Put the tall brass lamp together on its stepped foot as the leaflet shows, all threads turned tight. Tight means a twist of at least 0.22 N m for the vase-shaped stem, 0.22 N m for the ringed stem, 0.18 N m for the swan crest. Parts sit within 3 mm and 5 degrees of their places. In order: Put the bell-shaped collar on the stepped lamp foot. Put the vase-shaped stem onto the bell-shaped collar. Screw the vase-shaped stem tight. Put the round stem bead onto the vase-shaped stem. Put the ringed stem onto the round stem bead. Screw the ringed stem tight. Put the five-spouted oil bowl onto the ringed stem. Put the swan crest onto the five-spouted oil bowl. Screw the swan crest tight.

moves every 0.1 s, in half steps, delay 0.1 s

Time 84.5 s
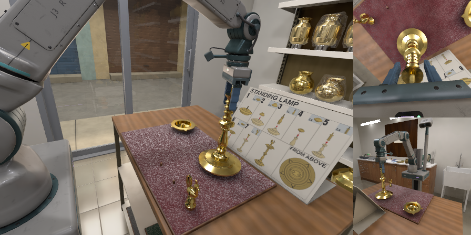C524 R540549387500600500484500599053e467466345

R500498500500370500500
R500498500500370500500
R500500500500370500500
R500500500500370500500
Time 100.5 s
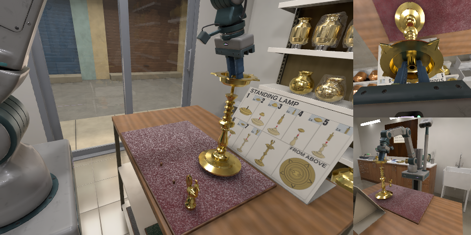C524 R542527388532593516456500590021e452453332

R498508501
R500508500
R499508498
R499508498
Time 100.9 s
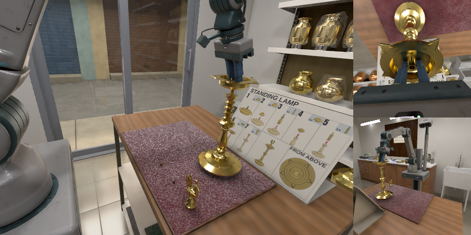C524 R542529388532593516456500590021e452453332

R498510499
R498510499
R498508499
R499506498
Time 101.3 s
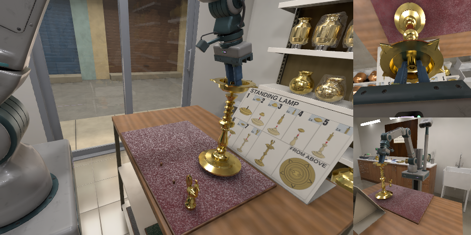C524 R542532388532593516456500590021e452453332

R499508498
R499508498
R498508499
R498508499
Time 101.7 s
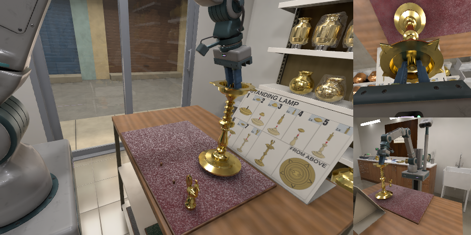C524 R542534388532593516456499590021e453454333

R498506501
hold
hold
R500496500
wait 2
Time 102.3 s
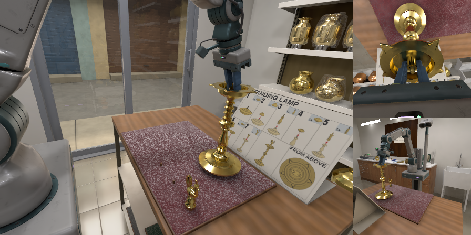C524 R542536388532593516456500590021e453454333

hold
R499500498500500500517
hold
hold
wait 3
